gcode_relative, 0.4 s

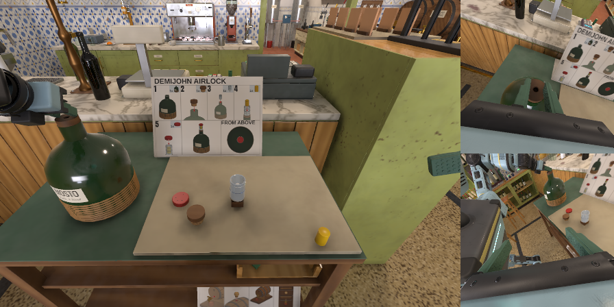R 370 -147 359, -4 90 -43, 98 -4 -19, 110. L 536 506 284, 73 32 -60, 40 -92 0, 26. Head 15 36. Camera 212 21 481, 78 21 -58, 26 -97 0

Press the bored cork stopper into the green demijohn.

T2 G91 G1 X-1.2 Y-0.7 Z9.8 A-0.1 B-0.3 C0.1 S26.2
